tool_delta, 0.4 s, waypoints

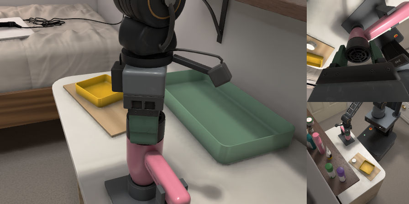R 0 248 378, 2 100 -1, -8 -1 -100, 58. Camera 403, 2 49 87, 100 -5 0

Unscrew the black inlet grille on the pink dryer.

R500499500499500564515
